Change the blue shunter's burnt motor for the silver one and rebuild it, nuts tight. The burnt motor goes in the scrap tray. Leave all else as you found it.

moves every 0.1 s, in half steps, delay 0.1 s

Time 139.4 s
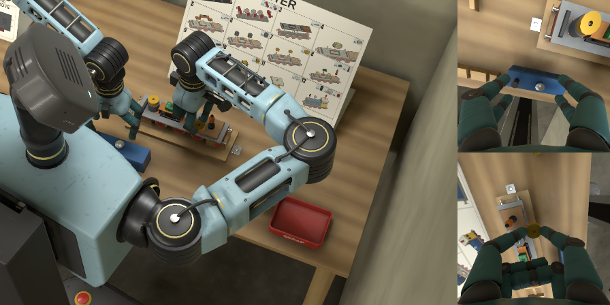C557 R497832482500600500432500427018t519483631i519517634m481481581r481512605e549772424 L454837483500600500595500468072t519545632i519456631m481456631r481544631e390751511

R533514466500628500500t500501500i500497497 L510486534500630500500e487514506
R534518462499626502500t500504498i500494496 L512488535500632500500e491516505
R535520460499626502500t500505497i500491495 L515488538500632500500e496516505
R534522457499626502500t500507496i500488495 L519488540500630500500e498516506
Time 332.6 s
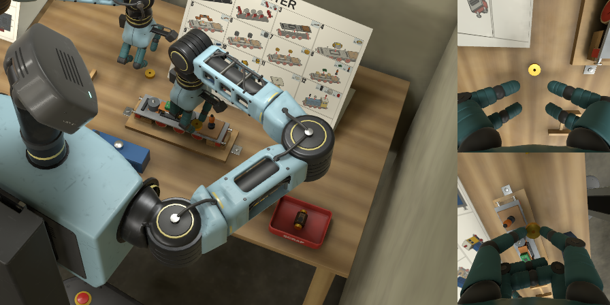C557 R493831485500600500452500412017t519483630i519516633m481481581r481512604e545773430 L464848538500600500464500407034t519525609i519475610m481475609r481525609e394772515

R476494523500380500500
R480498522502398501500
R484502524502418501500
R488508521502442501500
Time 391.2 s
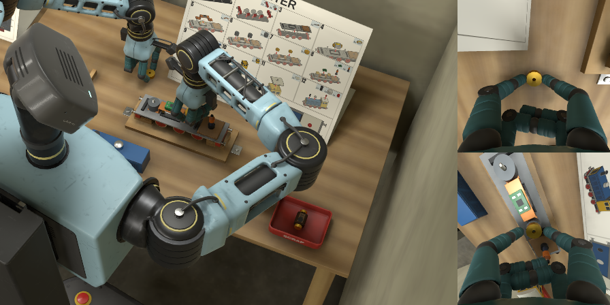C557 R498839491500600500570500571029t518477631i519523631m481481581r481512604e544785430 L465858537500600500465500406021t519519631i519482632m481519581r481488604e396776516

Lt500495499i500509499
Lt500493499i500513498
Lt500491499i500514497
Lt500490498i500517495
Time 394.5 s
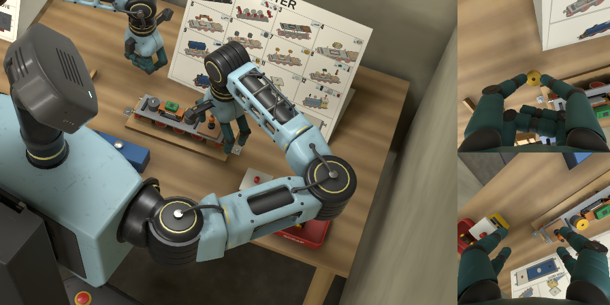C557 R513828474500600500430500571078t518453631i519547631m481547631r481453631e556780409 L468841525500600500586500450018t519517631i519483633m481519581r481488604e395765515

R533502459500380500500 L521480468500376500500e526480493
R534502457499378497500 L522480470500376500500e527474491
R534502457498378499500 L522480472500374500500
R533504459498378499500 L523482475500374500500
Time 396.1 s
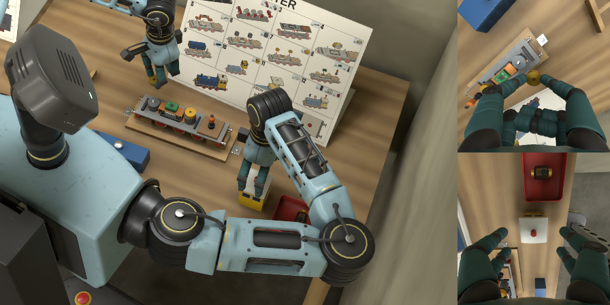C557 R531834453499600500464500407078t518453631i519547631m481547631r481453631e560779382 L477832512500600500437499578018t519517631i519483633m481519581r481488604e405750509

L495498479500442500500
L496502477500460500500
L498502482500478500500
hold
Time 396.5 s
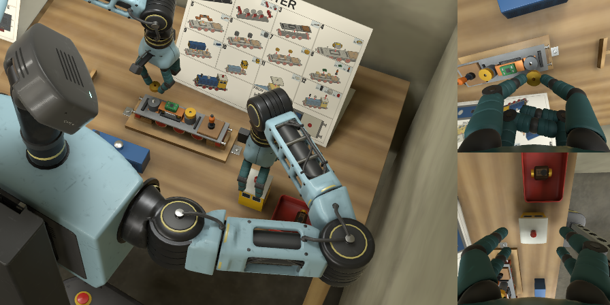C557 R531834453500600500464500407078t518453631i519547631m481547631r481453631e560779382 L477832509500600500415499553018t519517631i519483633m481519581r481488604e406748508

hold
hold
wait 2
L496498499500498500500
R496500500
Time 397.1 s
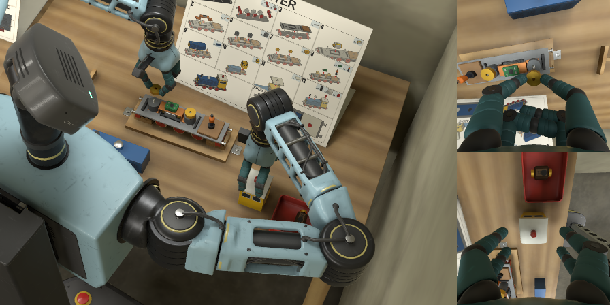C557 R531834453500600500464500407078t518453631i519547631m481547631r481453631e560779382 L477832508500600500414500551018t519517631i519483633m481519581r481488604e406748508

hold
hold
L497500501
hold
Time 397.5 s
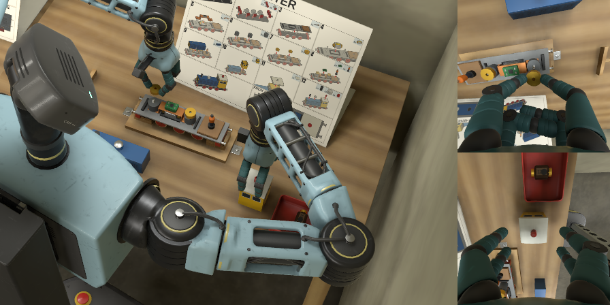C557 R531834453500600500464500407078t518453631i519547631m481547631r481453631e560780382 L477832508500600500413500550018t519517631i519483633m481519581r481488604e406748507

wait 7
L496498499
hold
hold
hold
R498512499501500498500 L494502498501496498500
R498528499 L493504495501492498500
R498550499 L491506494499486497500
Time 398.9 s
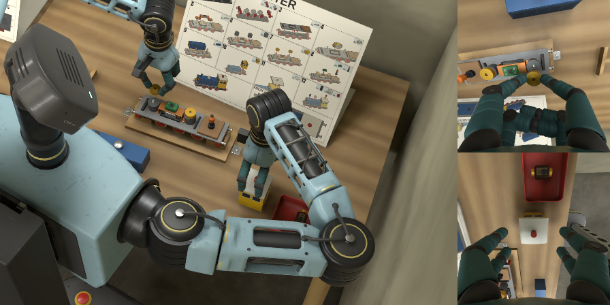C557 R531835454500600500464500407078t518453631i519547631m481547631r481453631e560780382 L477832508500600500413500549018t519517631i519483633m481519581r481488604e406748508

R496566499 L490506492499480497500
R498572499 L490508492499476497500
R498570499 L490510492499474497500
R498558499 L490510494498476499500
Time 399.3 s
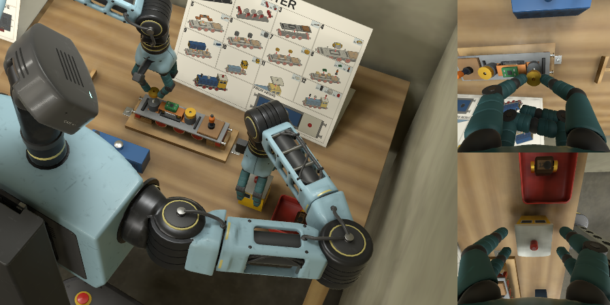C557 R531847454500600500464500407078t518453631i519547631m481547631r481453631e560783383 L476834507501600500407501537018t519517631i519483633m481519581r481488604e405747508

R496544499 L491510496498480499500
L494510498
R496512499 L496510499498492499500
L496508499
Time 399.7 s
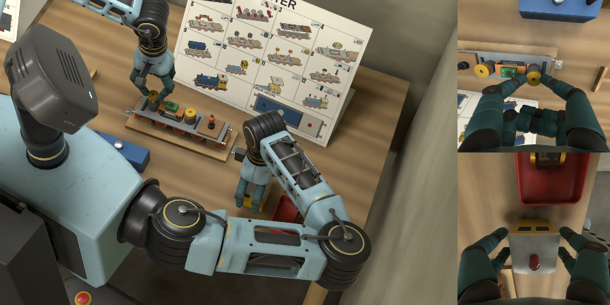C557 R531852454500600500464500407078t518453631i519547631m481547631r481453631e559785383 L475835507502600499404502529018t519517631i519483633m481519581r481488604e404747508

hold
L496504499
L496506499
L498508499
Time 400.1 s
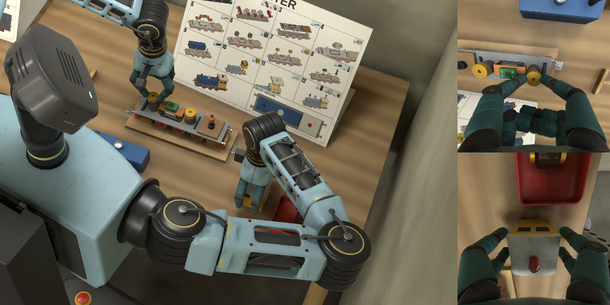C557 R531853454500600500464500407078t518453631i519547631m481547631r481453631e559785383 L475836507502600499404502528018t519517631i519483633m481519581r481488604e404748508

L498508499
hold
hold
R498498499
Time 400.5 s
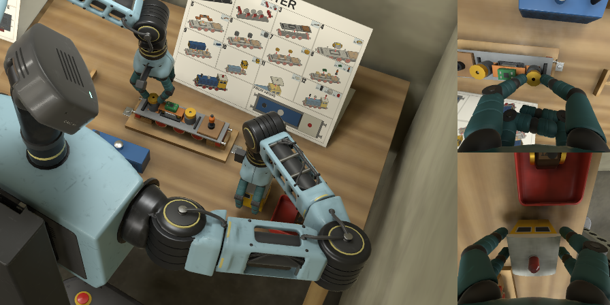C557 R531853454500600500464500407078t518453631i519547631m481547631r481453631e559785383 L475838507502600499404502528018t519517631i519483633m481519581r481488604e405748508

hold
hold
hold
hold
hold
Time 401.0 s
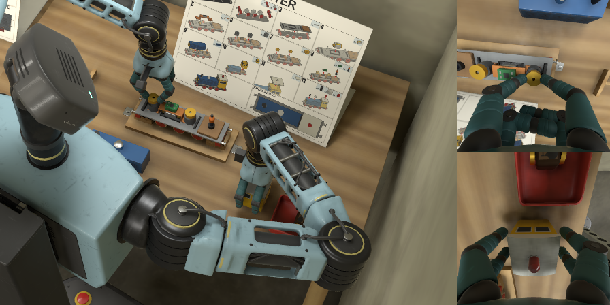C557 R531853454500600500464500407078t518453631i519547631m481547631r481453631e559785383 L475838507502600499404502528018t519517631i519483633m481519581r481488604e405748508

L496500499
L496502499
L498504499
L498504499500506500500
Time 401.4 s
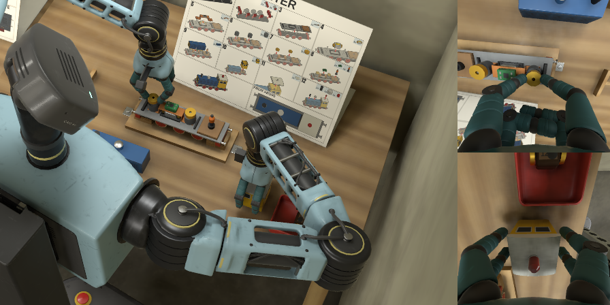C557 R531853454500600500464500407078t518453631i519547631m481547631r481453631e559785383 L475838507502600499404502528018t519517631i519483633m481519581r481488604e405749508

L503504497502536501500
L507502494502574501500
L511500489502610501500
L512500485502634501500
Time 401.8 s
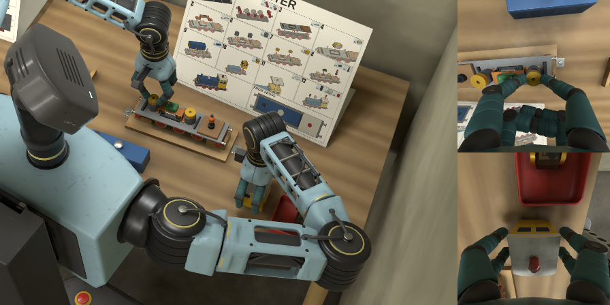C557 R531853454500600500464500407078t518453631i519547631m481547631r481453631e559785383 L476839506501600499413502550018t519517631i519483633m481519581r481488604e406750509

L512500481502648501500
L507498477502654501500
L503500475502656501500e505516504
L497500475503656499500e500514504
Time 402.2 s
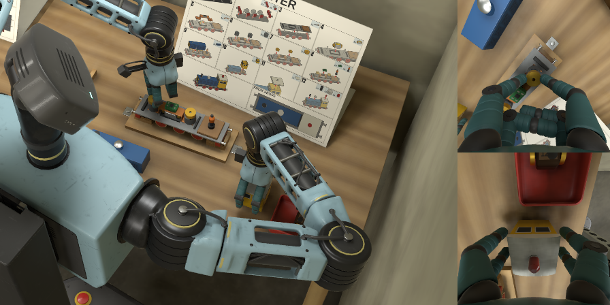C557 R531853454500600500464500407078t518453631i519547631m481547631r481453631e559785383 L478839503500600499488501599018t519517631i519483633m481519581r481488604e407755510

L492500476503656499500e496512505
L487500478503656499500
L482498480502658501500
L478500485500658500500
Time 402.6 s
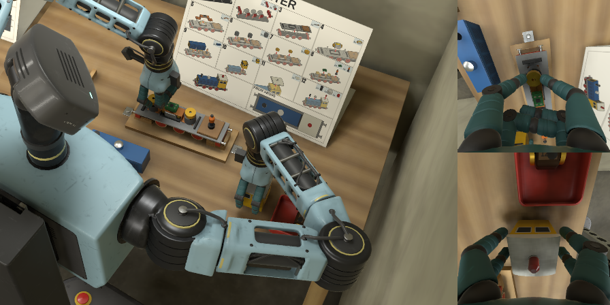C557 R531853454500600500464500407078t518453631i519547631m481547631r481453631e559785383 L477839499500600501569499573018t519517631i519483633m481519581r481488604e406757511

L477500489500656500500
L474500494500656500500e477512508
L474500501500656500500
L474500505500658500500
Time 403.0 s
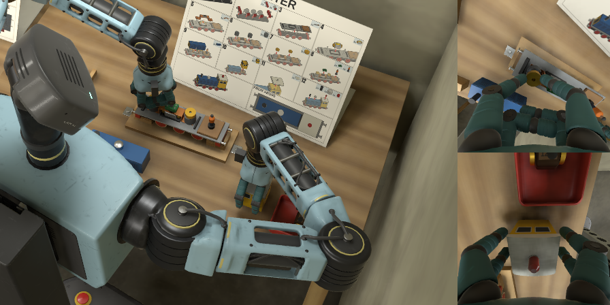C557 R531852454500600500464500407078t518453631i519547631m481547631r481453631e559785383 L473839498500600500600500493018t519517631i519483633m481519581r481488604e402759512

L475500509500656500500
L478500513500656500500
L482500519500656500500e481512505
L486500520500656500500e483510504
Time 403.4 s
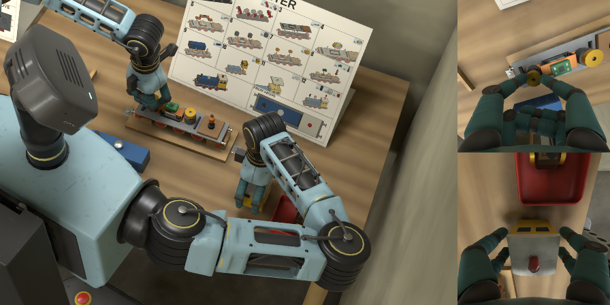C557 R531853454500600500464500407078t518453631i519547631m481547631r481453631e559785383 L470839500500600500559500419018t519517631i519483633m481519581r481488604e398762514

L491500522502658501500e488510504
L495500524502658501500e492512503
L501500524500658500500e497514503
L506500522500656500500e501514503
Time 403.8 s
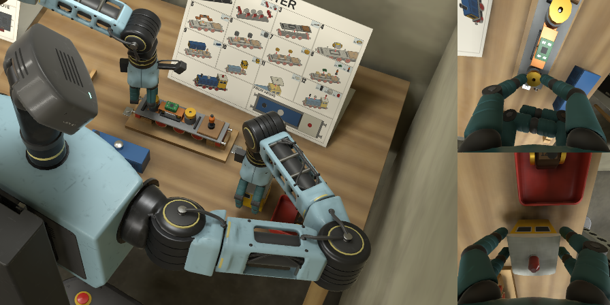C557 R531853454500600500464500407078t518453631i519547631m481547631r481453631e559785383 L469839503500600501475501403018t519517631i519483633m481519581r481488604e396763514

L512500520500656500500e508512501
L515500517502654501500
L517500511502644501500
L517498507500628500500
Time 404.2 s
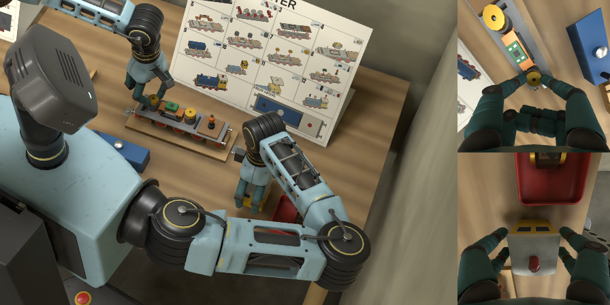C557 R531853454500600500464500407078t518453631i519547631m481547631r481453631e559785383 L472839506500600501410501456018t519517631i519483633m481519581r481488604e397765514

L511498504500588500500
hold
L500500500
hold
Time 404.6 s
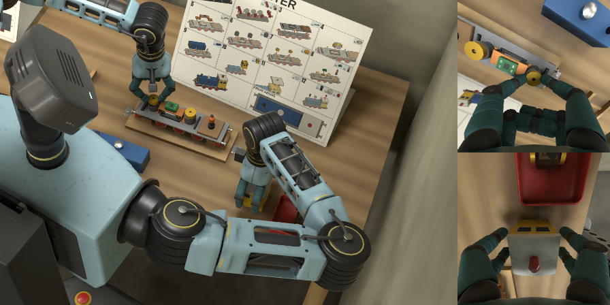C557 R531853454500600500464500407078t518453631i519547631m481547631r481453631e559785383 L473839507501600500400501492018t519517631i519483633m481519581r481488604e398766514

L498500499500502500500
hold
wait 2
Lt500510500i500492500
Lt500515499i500488500
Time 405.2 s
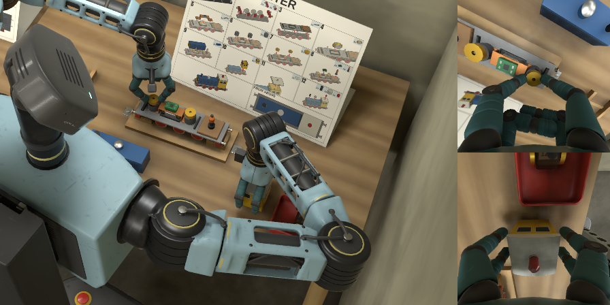C557 R531853454500600500464500407078t518453631i519547631m481547631r481453631e559785383 L473839507501600500400501493019t519518631i519482633m481519581r481488604e399766514

Lt500519498
Lt500505499i500494499
Lt500495501i500500499
Lt500490501i500503498
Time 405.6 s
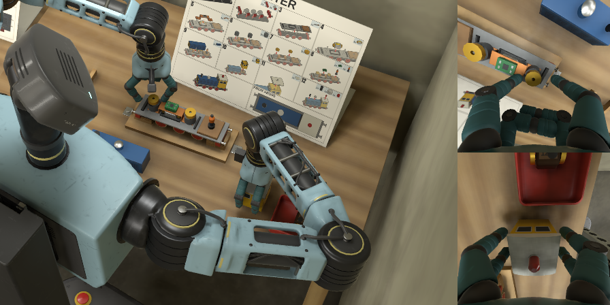C557 R531852454500600500464500407078t518453631i519547631m481547631r481453631e559785383 L473839507500600500400500493039t519530630i519475632m481519581r481488604e399766514

Li500506499
Lt500496500i500504499
Li500501500
Li500499500
hold
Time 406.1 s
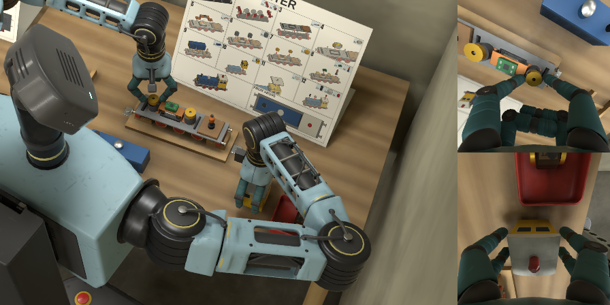C557 R531853454500600500464500407078t518453631i519547631m481547631r481453631e559785383 L473839507500600500400500493028t519523631i519479631m481519581r481488604e399766514

hold
L493496497500466500500i500499500
L486494497500428500500
L481490493500392500500e487486499
L478490489500372500500e490482498
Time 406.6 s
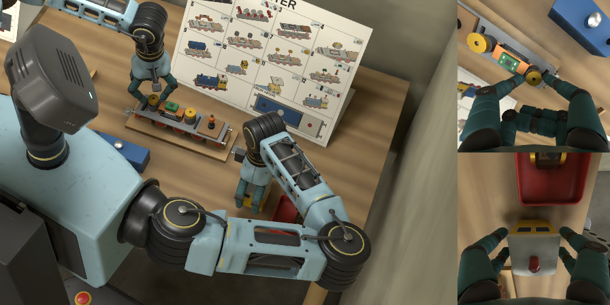C557 R531853454500600500464500407078t518453631i519547631m481547631r481453631e559785383 L472838507500600500407500463029t519523631i519478631m481519581r481488604e397766514

L480488486500360500500
L483490483500356500500
L486492480500352500500
L492496477500352500500e503488497
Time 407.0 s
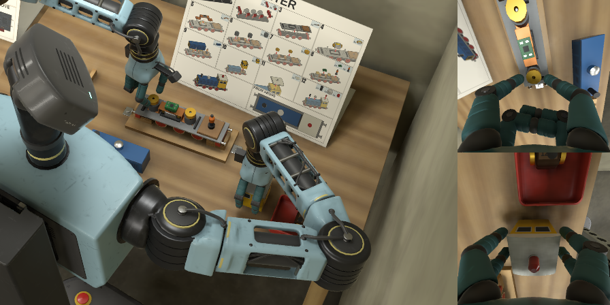C557 R531853454500600500464500407078t518453631i519547631m481547631r481453631e559785383 L469837504500600501461501408029t519523631i519478631m481519581r481488604e396763514

L497498475500352500500e506482496
L501500475500352500500
L505500476501352498500
L508500480501352498500
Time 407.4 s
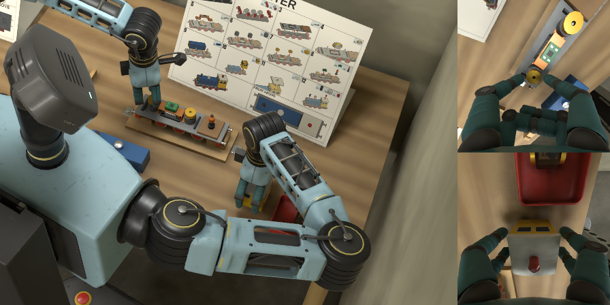C557 R531853454500600500464500407078t518453631i519547631m481547631r481453631e559785383 L469837501500600500532501405029t519523631i519478631m481519581r481488604e397761514

L513500484501352498500e522486494
L517498485500352500500e524484492
L519498490500352500500e527484491
L520498493500352500500e527486491
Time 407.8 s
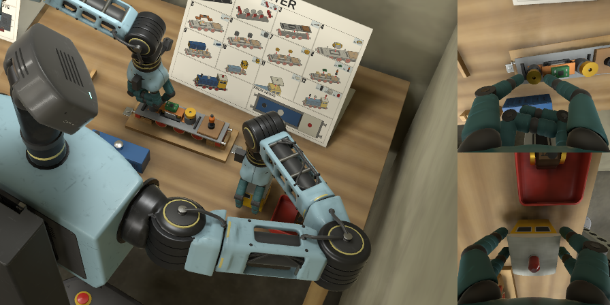C557 R531853454500600500464500407078t518453631i519547631m481547631r481453631e559785383 L472837498500600500592501460029t519523631i519478631m481519581r481488604e400759513

L520500499501352498500e525486491
L520498504501352498500e523486490
L519498507501352498500e523486490
L516500513501352498500e521484489
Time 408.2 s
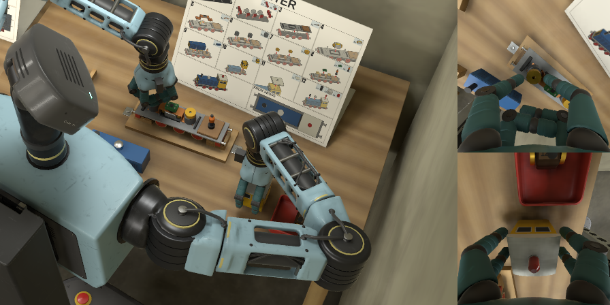C557 R531853454500600500464500407078t518453631i519547631m481547631r481453631e559785383 L475837498500600500591500541029t519523631i519478631m481519581r481488604e404756511

L513502516501352498500e519486490
L508504518500352500500
L505506521500354500500
L500508522500354500500
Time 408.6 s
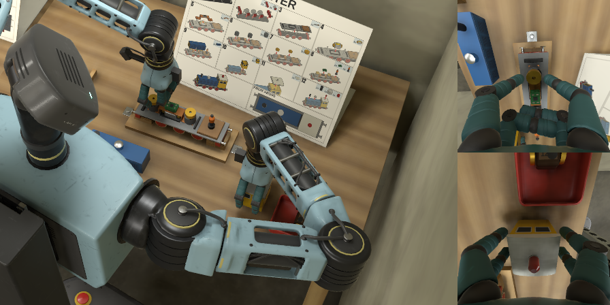C557 R531853454500600500464500407078t518453631i519547631m481547631r481453631e559785383 L478837501500600500522500598029t519523631i519478631m481519581r481488604e407753509

L496508520501364498500
L493508517501380498500
L494504510500418500500
L495502507
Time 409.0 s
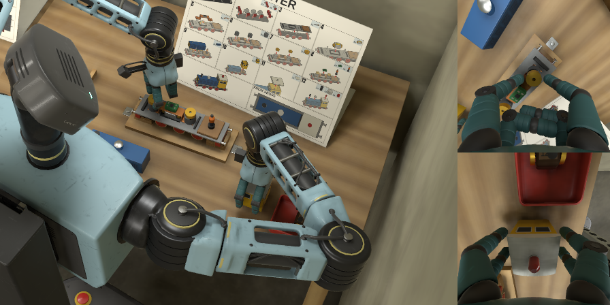C557 R531853454500600500464500407078t518453631i519547631m481547631r481453631e559785383 L478839504500600500455500589029t519523631i519478631m481519581r481488604e408752509

L497500501500482500500
hold
hold
hold
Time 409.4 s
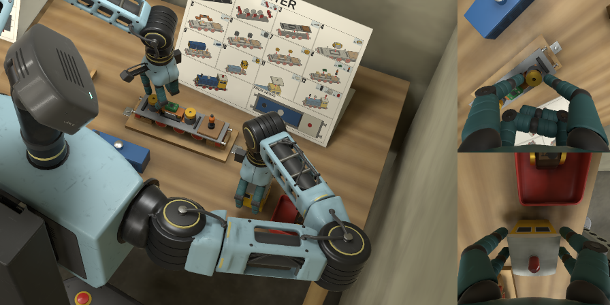C557 R531853454500600500464500407078t518453631i519547631m481547631r481453631e559785383 L478839505500600500448500585029t519523631i519478631m481519581r481488604e408752508

hold
Lt500494500i500509500
hold
Li500507500
Lt500496500i500507499
Lt499495500i500511498
Lt499493499i500514497
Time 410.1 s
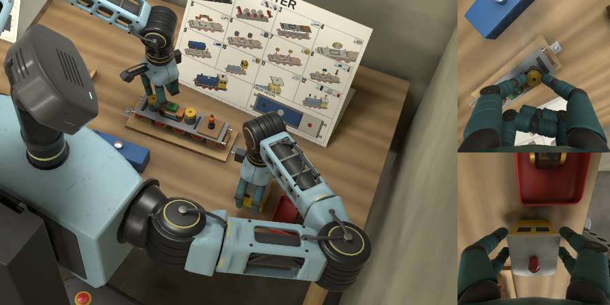C557 R531853454500600500464500407078t518453631i519547631m481547631r481453631e559785383 L478839505500600500448500586020t519519632i519482632m481519581r481488604e408751508

Lt499491498i500516495
Lt500490496i500518493
L497500501t500489495
hold
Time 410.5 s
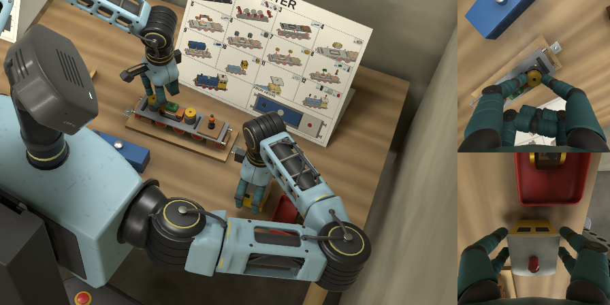C557 R531853454500600500464500407078t518453631i519547631m481547631r481453631e559785383 L478839504500600500448500585018t518518632i519483633m481519581r481488604e408752508

hold
L500500496500536500500
L500500489500572500500
L500500483500608500500
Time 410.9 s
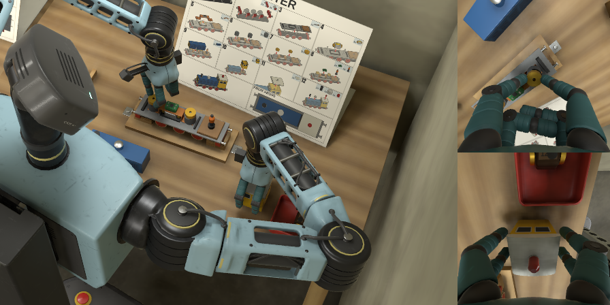C557 R531853454500600500464500407078t518453631i519547631m481547631r481453631e559785383 L478839504500600500462500592018t518518631i519483633m481519581r481488604e408752509

L497500480500630500500e500512504
L494500478500640500500
L491500479501646498500
L486500480501648498500
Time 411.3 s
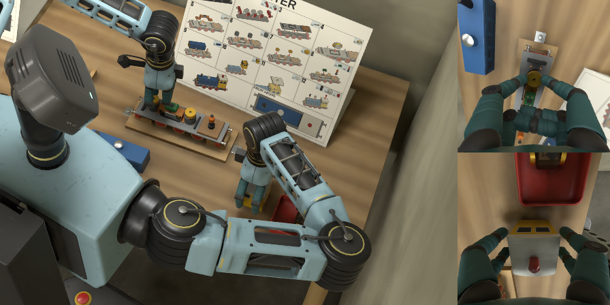C557 R531853454500600500464500407078t518453631i519547631m481547631r481453631e559785383 L478839501500600500535500594018t518518631i519483633m481519581r481488604e407754510

L481500482500648500500
L480500486500648500500
L476500491500648500500
L474500494500648500500e477512508
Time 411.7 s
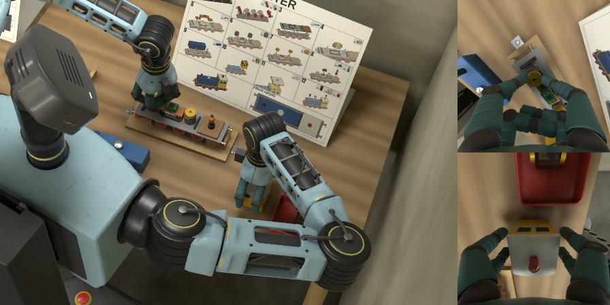C557 R531853454500600500464500407078t518453631i519547631m481547631r481453631e559785383 L475839498500600500593500537018t518518631i519484632m481519581r481488604e404757512

L474500501500648500500e476510508
L474500505500648500500e476510508
L476500508500648500500e476512508
L478500513500648500500
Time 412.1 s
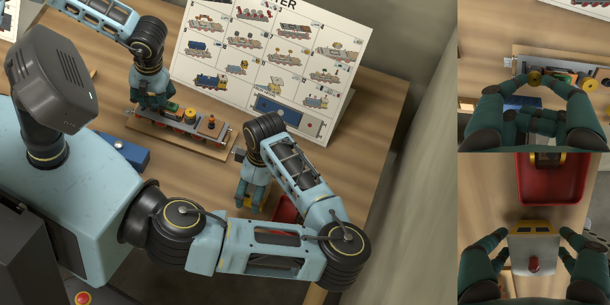C557 R531852454500600500464500407078t518453631i519547631m481547631r481453631e559785383 L471839498500600500590500456018t518518631i519484632m481519581r481488604e400759513

L481500516500648500500
L486500520500648500500
L489500522500648500500
L493500523500648500500e492512503
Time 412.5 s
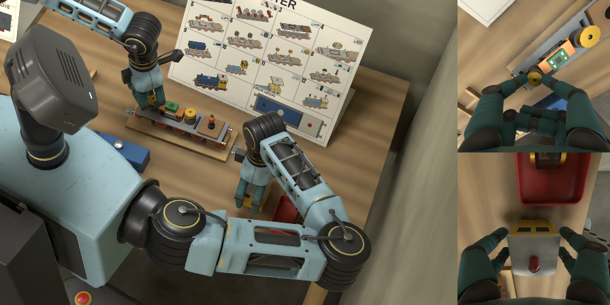C557 R531853454500600500464500407078t518453631i519547631m481547631r481453631e559785383 L469839501500600500529500404018t518518631i519484632m481519581r481488604e397762514

L498500523500648500500
L504500523500648500500
L507500520500648500500t501497500i500504498
L512500518502648501500t502495500i500506497
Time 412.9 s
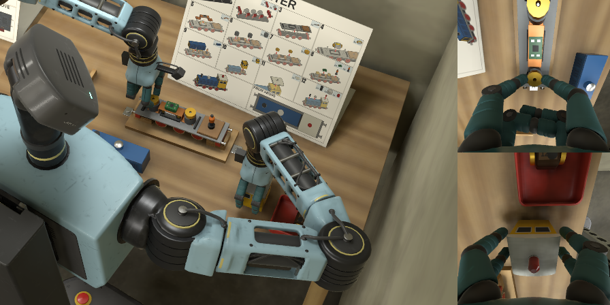C557 R531853454500600500464500407078t518453631i519547631m481547631r481453631e559785383 L470839505500600500449500414019t518519631i519484632m481519581r481488604e396764514

L514500514502646501500t502494500i500507496e515508500
L516500508500636500500t501491498i500510495
L515500506500620500500t499490497i500513495
L512500503500584500500t498489495i500516494
